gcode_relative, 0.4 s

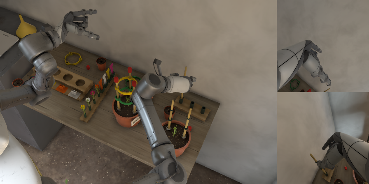R 826 -108 1057, 72 36 -60, 44 -90 0, 29, tips 13 19 134, 16 82 135, 7 47 80, -11 43 71. L 597 160 1331, 78 -60 -18, -62 -79 -5, 73, tips 9 10 133, 17 -112 134, 7 -47 80, -11 -44 71. Base. Camera 92 -529 2041, 44 41 -80, 69 -73 0

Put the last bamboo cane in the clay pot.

T1 G91 G1 X7.2 Y7.0 Z-86.4 A0.1 B-0.1 C-0.5 S29.6
T2 G91 G1 X0.4 Y-0.3 Z-0.1 A0.0 B0.0 C0.0 S73.7
